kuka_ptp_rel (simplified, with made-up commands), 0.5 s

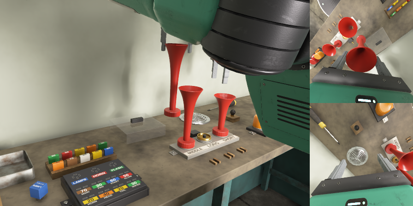R joints 81 54 -81 98 -95 93 -23, 606 -320 201, 1 0 -100, -92 39 -1, 93. L joints 105 13 -91 89 -76 92 26, 563 -38 337, 0 0 -100, 78 63 1, 79. Torso joints 688. Base. Camera -103 508 412, 78 -55 -30, -56 -83 4

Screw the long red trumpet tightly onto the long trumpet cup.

R: PTP_REL {A1 0.03, A2 -0.11, A3 -0.02, A4 -0.03, A5 -0.02, A6 0.05, A7 0.07}
L: PTP_REL {A1 1.25, A2 -7.57, A3 -2.17, A4 3.36, A5 1.55, A6 -4.99, A7 43.99}
L: GRIP(71.8)
